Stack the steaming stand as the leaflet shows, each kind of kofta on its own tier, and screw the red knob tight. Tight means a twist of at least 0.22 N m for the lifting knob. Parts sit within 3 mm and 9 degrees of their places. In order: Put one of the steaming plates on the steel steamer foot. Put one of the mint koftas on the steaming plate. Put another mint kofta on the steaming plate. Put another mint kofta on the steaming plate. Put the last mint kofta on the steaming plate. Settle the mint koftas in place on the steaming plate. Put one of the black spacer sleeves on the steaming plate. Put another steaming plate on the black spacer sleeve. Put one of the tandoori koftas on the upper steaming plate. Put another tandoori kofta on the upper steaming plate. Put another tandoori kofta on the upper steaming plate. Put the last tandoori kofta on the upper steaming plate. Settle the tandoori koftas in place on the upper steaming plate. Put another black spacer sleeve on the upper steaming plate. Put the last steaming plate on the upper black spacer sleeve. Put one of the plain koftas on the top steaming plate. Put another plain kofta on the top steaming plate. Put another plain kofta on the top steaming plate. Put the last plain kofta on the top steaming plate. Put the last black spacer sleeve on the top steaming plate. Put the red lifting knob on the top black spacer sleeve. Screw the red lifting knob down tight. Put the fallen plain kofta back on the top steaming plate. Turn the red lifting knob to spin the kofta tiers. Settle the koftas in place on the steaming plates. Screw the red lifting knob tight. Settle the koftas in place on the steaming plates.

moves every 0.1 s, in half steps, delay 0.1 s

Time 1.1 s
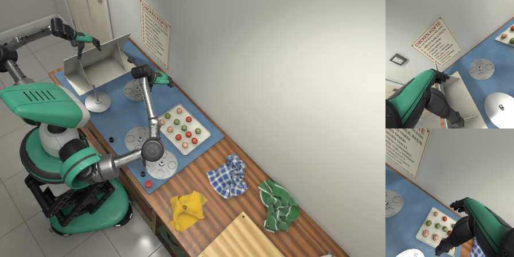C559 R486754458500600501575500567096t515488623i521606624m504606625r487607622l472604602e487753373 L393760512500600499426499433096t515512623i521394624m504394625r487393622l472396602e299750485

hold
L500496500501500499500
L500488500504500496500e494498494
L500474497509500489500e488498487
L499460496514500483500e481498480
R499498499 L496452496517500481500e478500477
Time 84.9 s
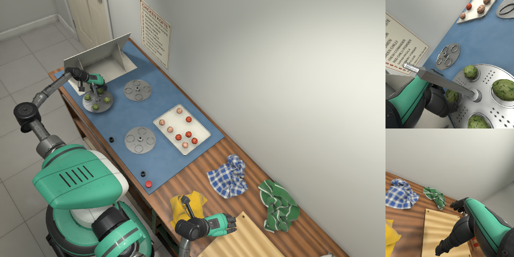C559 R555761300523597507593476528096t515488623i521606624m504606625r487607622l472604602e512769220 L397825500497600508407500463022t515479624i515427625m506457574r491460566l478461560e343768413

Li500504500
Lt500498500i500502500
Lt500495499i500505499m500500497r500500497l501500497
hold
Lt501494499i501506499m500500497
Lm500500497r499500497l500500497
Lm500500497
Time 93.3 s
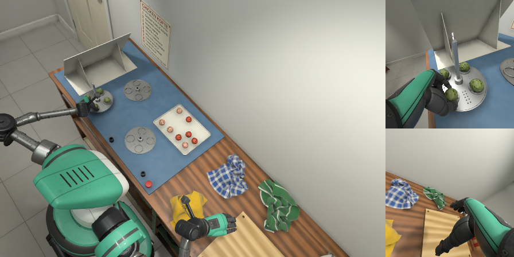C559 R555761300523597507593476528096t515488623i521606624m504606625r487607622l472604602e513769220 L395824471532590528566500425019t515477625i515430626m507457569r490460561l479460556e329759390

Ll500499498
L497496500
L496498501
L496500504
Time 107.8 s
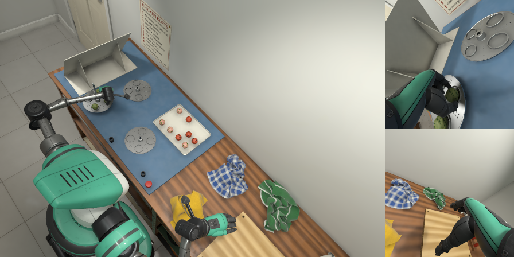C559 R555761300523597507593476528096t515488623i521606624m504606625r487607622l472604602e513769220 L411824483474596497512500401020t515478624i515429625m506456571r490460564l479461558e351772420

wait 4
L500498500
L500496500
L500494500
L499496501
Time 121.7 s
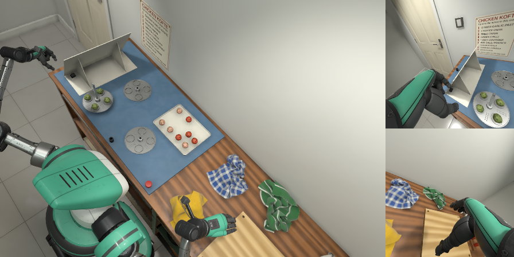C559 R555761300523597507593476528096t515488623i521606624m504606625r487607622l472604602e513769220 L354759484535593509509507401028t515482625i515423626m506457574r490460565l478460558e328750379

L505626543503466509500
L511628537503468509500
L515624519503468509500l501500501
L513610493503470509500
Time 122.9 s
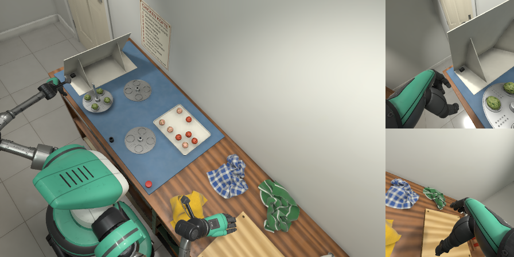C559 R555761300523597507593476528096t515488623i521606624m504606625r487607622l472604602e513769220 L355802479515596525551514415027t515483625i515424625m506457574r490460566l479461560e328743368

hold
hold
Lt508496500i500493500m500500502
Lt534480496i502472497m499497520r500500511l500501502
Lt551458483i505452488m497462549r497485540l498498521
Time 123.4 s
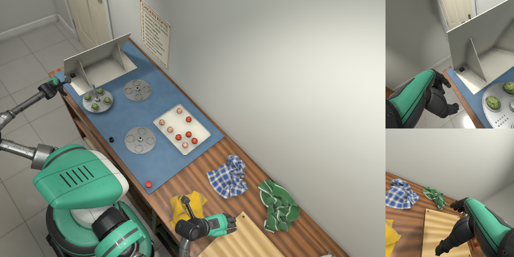C559 R555761300523597507593476528096t515488623i521606624m504606625r487607622l472604602e513769220 L355802479515596525551514415027t516482625i515423625m506457575r490460566l479461560e329743368

Lt545441466i508446476m497409538r493439552l491472542
Lt514435455i509464479m499399509r492405526l483428531
Lt490451464i507481485m501431483r495411491l483424507
Lt490476480i504492492r499450477
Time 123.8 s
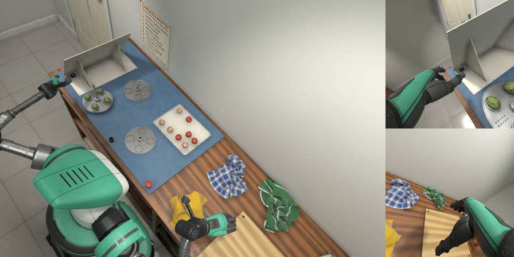C559 R555761300523597507593476528096t515488623i521606624m504606625r487607622l472604602e513769220 L355802479515596525551514415038t573424594i523365606m503376623r484406621l472433603e329743368

Lt492492495i502498498m501499498r500486489l498486492
Lt496505508i502509508m500536517r501511509
Lt489512515i502516514m501588506r504560521l503528513
Lt481518517i502528519m501600462r507598492l512568500
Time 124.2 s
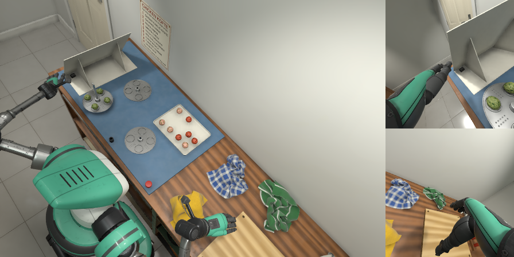C559 R555761300523597507593476528096t515488623i521606624m504606625r487607622l472604602e513769220 L355802479515596525551514415024t559400577i527360601m504361614r483361603l462385592e329743368

Lt479515511m501566442r506586450l516574469
Lt483510504m500522454r504546443l509549453
Lt491505501i500506503m500502484l505512464
Lt497503500m500500493r500500491l503500487
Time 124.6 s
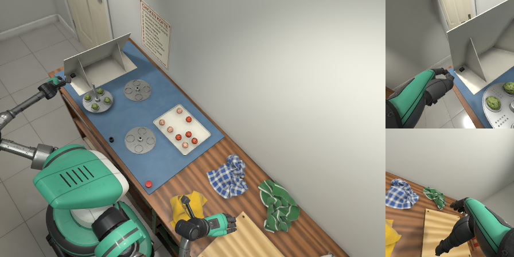C559 R555761300523597507593476528096t515488623i521606624m504606625r487607622l472604602e513769220 L355802479515596525551514415000t536418594i529387620m505460571r490463571l475464571e329743368

Lt500503501r500499494l502499495
L498508510506500503500
L497520525511502506500r500500498
L493536545518504510500t499500500r500499499l500500499
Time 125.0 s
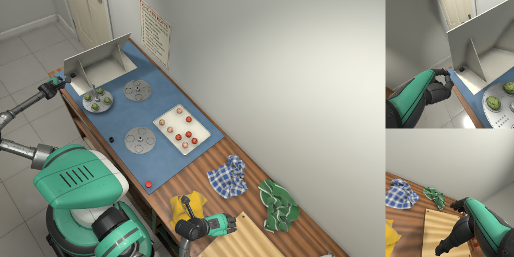C559 R555761300523597507593476528096t515488623i521606624m504606625r487607622l472604602e513769220 L355803480515596526551515416000t533422594i529390621m505460565r490463560l478463556e328743368

L492548561521504513500t499500500
L494556566525504515500
L494558569527504513500
L496558568527504513500
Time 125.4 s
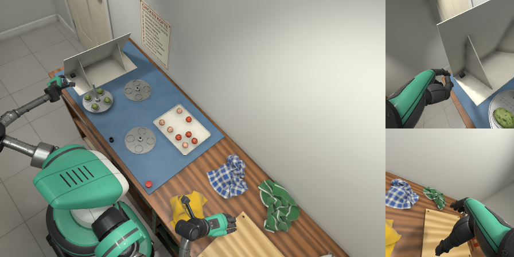C559 R555761300523597507593476528096t515488623i521606624m504606625r487607622l472604602e512769220 L353811491508592538547530417000t533422595i529390621m505460564r490462559l478463555e327750377

L497558566525504512500
L502548557521504510500
L502536542515504507500
L501520524
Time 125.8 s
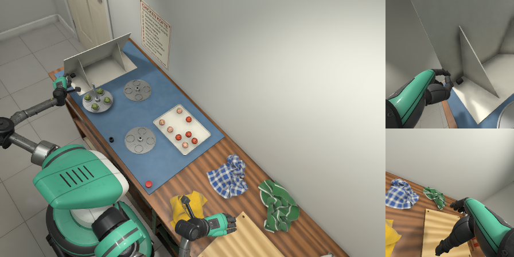C559 R555761300523597507593476528096t515488623i521606624m504606625r487607622l472604602e512769220 L352823504502586552541546421000t533422595i529390621m505460564r490462559l478463555e327762388

L498508510504500502500
hold
hold
hold
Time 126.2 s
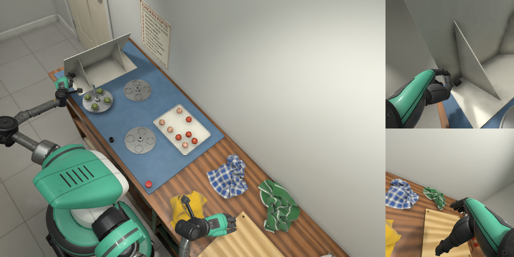C559 R555761300523597507593476528096t515488623i521606624m504606625r487607622l472604602e513769220 L352825507501584555539550423000t533422595i529390621m505460564r490462559l478463555e328765391

L497512514
L495522527
L496530537
L495532538
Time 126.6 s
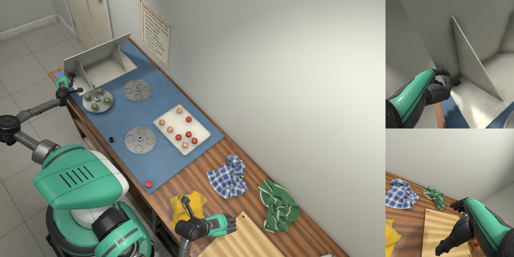C559 R555761300523597507593476528096t515488623i521606624m504606625r487607622l472604602e513769220 L352828511501583555539550423000t533422595i529390621m505460564r490462559l478463555e329766393

L495532535
L497526528
L498514516
hold
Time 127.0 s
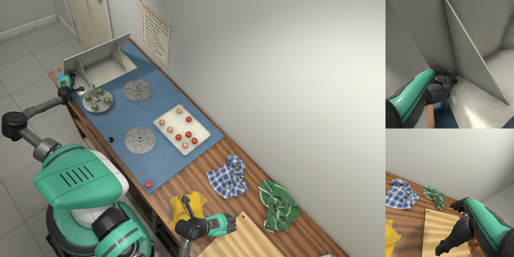C559 R555761301523597507593476528096t515488623i521606624m504606625r487607622l472604602e512769220 L351834517501584555539550423000t533422595i529390621m505460564r490462559l478463555e333769400

L500500500
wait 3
L499500501
L499502501
hold
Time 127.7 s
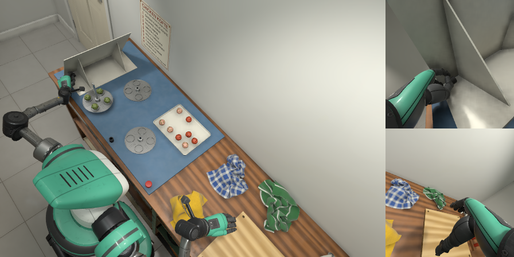C559 R555761300523597507593476528096t515488623i521606624m504606625r487607622l472604602e513769220 L351835518501583555539550423000t533422595i529390621m505460564r490462559l478463555e333770401

L500504500
hold
L499504501
hold
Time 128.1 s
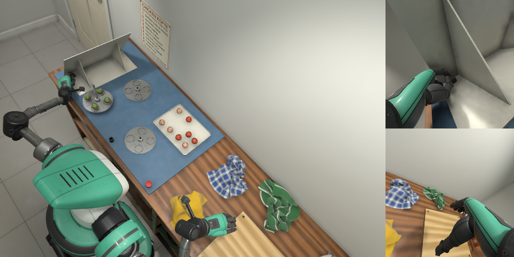C559 R555761300523597507593476528096t515488623i521606624m504606625r487607622l472604602e513769220 L351835518501583555539550423000t533422595i529390621m505460564r490462559l478463555e333770401

L499502501
L499502501
L499504501
hold
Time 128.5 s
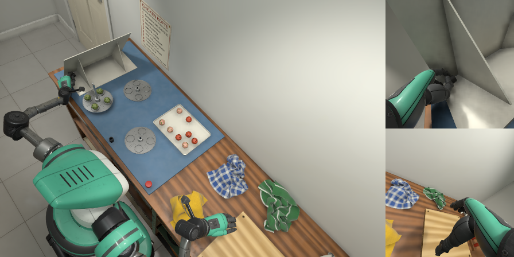C559 R555761300523597507593476528096t515488623i521606624m504606625r487607622l472604602e513769220 L351836518501584555539550423000t533422595i529390621m505460564r490462559l478463555e334770401

L497502500
L497502500
L499504501
hold
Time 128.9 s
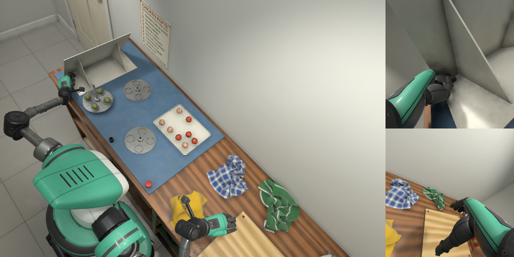C559 R555761300523597507593476528096t515488623i521606624m504606625r487607622l472604602e513769220 L350836518501583555539550423000t533422595i529389621m505460564r490462559l478463555e334770402

L500498500
Li499502501
hold
hold
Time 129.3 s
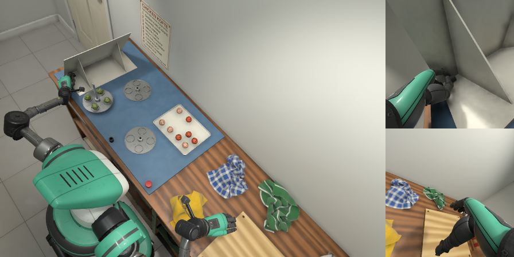C559 R555761300523597507593476528096t515488623i521606624m504606625r487607622l472604602e513769220 L350836518501583555539550423000t533422595i529389621m505460564r490462559l478463555e334770402

hold
Li499502500
L501502499
L504502496
L507502493i500502501
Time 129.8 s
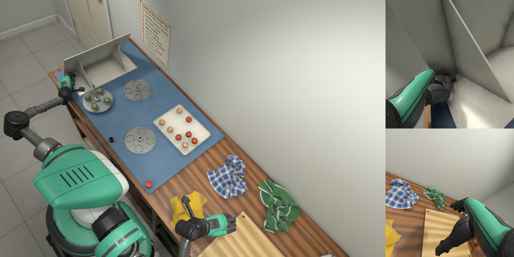C559 R555761300523597507593476528096t515488623i521606624m504606625r487607622l472604602e513769220 L350837518501583555539550423000t533422595i528390621m505460564r490462559l478463555e334770402

L507500490
L509502489497502500500
L510502490
L509504492
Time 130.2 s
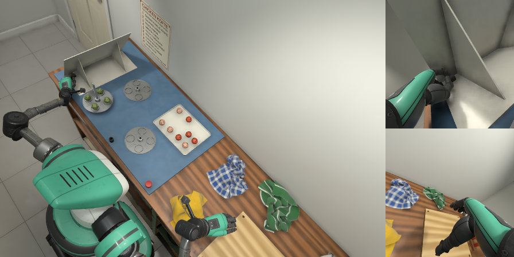C559 R555761300523597507593476528096t515488623i521606624m504606625r487607622l472604602e513769220 L352836516502584555539550422000t533422595i529389621m505460564r490462559l478463555e333770401

L509504492
L507506490i499504502
L507506490
L506504492
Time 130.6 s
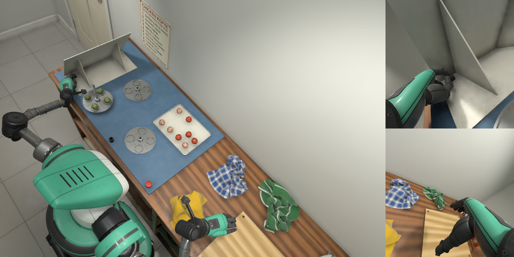C559 R555762300523597507593476528096t515488623i521606624m504606625r487607622l472604602e513769220 L354837514501584555538550422000t533422595i529388621m505460564r490462559l478463555e333770400

L506500494
L501496499
L500492500i499505502
L499492501
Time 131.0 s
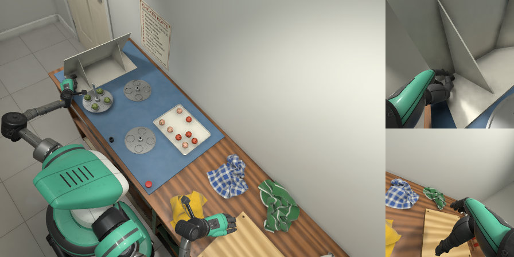C559 R555762300523597507593476528096t515488623i521606624m504606625r487607622l472604602e513769220 L355836514502584555538550422000t533422595i529390622m505460564r490462559l478463555e332769399

L499494501
Li499503500
L500498500i499502500
Li500500499
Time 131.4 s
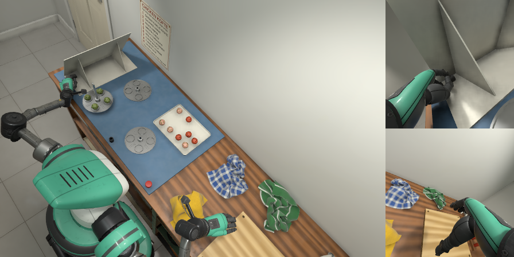C559 R555761300523597507593476528096t515488623i521606624m504606625r487607622l472604602e513769220 L355835514502584554538550422000t533422595i528394623m505460564r490462559l478463555e332769399

Li500498499
L500496500i501497499
L501492499i501497499
L497490503
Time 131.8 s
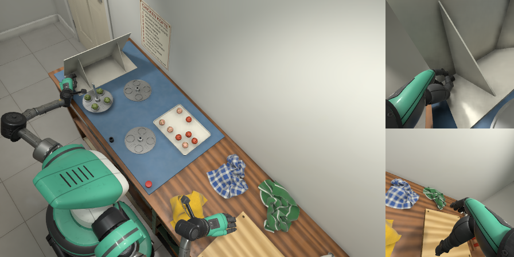C559 R555761300523597507593476528096t515488623i521606624m504606625r487607622l472604602e513769220 L355835514502584554539549422000t533422595i529392622m505460564r490462559l478463555e332769399

L490494510
L486500517i500499500
L486506517
L487512515
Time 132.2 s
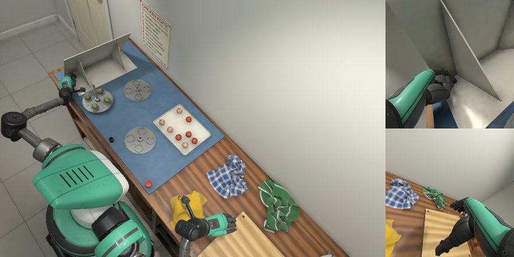C559 R555761300523597507593476528096t515488623i521606624m504606625r487607622l472604602e513769220 L353834516502584554538549422000t533422595i529390621m505460564r490462559l478463555e332769399

L486514514
L491514511
L497510506
L501506499
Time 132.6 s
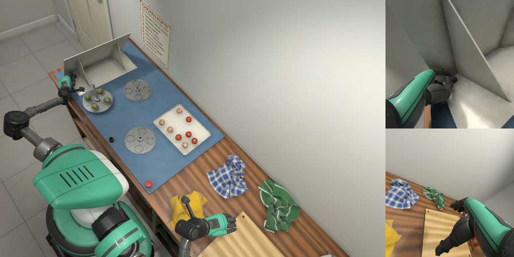C559 R555761300523597507593476528096t515488623i521606624m504606625r487607622l472604602e513769220 L351837518502584554538549422000t533422595i529390621m505460564r490462559l478463555e334770402

L506500492
L510496487
L510496487
L510498487
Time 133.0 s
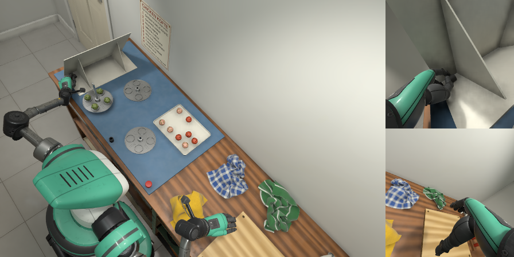C559 R555761300523597507593476528096t515488623i521606624m504606625r487607622l472604602e513769220 L352837517502584554539550422000t533422595i529390621m505460564r490462559l478463555e334770401

L510498487
L510500487
L510500487i499502501
L510502487
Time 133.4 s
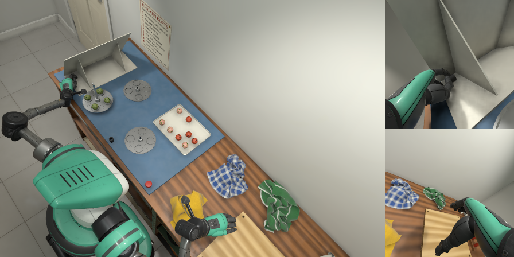C559 R555761300523597507593476528096t515488623i521606624m504606625r487607622l472604602e513769220 L354837514502584554538550422000t533422595i529388621m505460564r490462559l478463555e333769400

L510502487i499503501
L512504489
L513504488i499505502
L509502489
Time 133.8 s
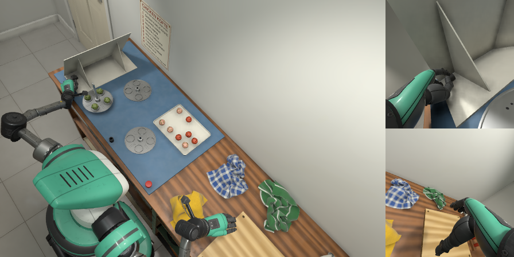C559 R555761300523597507593476528096t515488623i521606624m504606625r487607622l472604602e513769220 L356837512502584555538550422000t533422595i530387620m505460564r490462559l478463555e332769399

L507496490i498506502
L504490493i498505502
L507482493
L504484493
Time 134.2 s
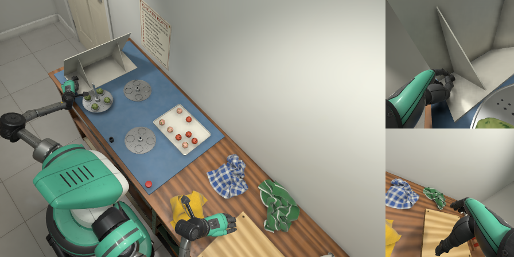C559 R555761300523597507593476528096t515488623i521606624m504606625r487607622l472604602e513769220 L358836510502584554538550422000t533422595i528392622m505460564r490462559l478463555e332768398

L503490497i500499500
Li501497499
hold
hold
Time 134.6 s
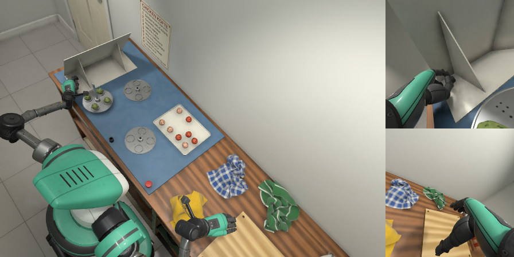C559 R555761300523597507593476528096t515488623i521606624m504606625r487607622l472604602e513769220 L358834509502584554539549422000t533422595i529391622m505460564r490462559l478463555e331768397

L496498504
L491496508
L490498513
L490504513
L490508513
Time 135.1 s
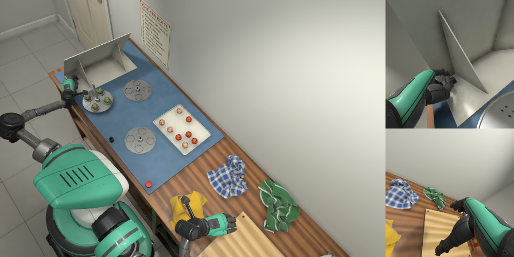C559 R555761300523597507593476528096t515488623i521606624m504606625r487607622l472604602e513769220 L357833511502584554538549422000t533422595i529390622m505460564r490462559l478463555e331768397

L487510515
L484514518
L484518518
L491516511
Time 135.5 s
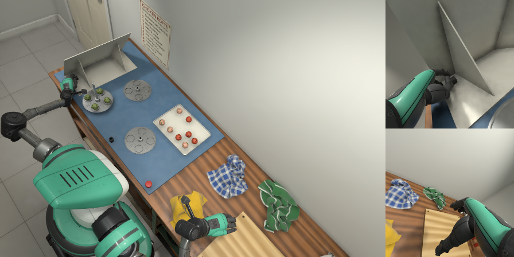C559 R555761300523597507593476528096t515488623i521606624m504606625r487607622l472604602e513769220 L355836514502584554538549422000t533422595i529390622m505460564r490462559l478463555e333769400

L497510503
L504502493
L509496489
L512494486
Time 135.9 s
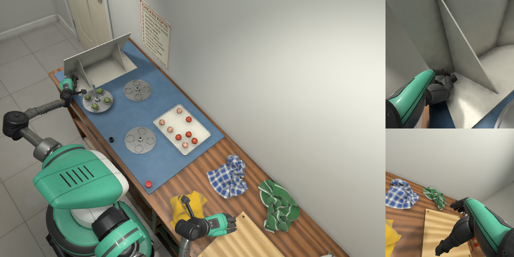C559 R555761301523597507593476528096t515488623i521606624m504606625r487607622l472604602e513769220 L354838515502584554538549422000t533422595i529390622m505460564r490462559l478463555e333769401

L513496485
L513496485
L513496485
L513498485
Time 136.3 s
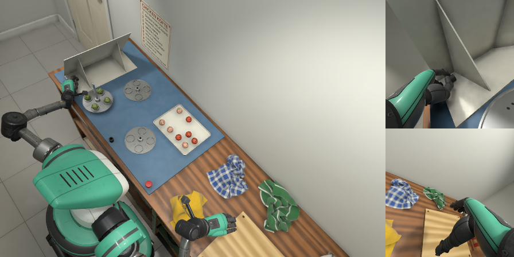C559 R555761300523597507593476528096t515488623i521606624m504606625r487607622l472604602e513769220 L356837512502584554538550422000t533422595i529390622m505460564r490462559l478463555e332769399

L513500485
L514500486
L513502485
L513504485
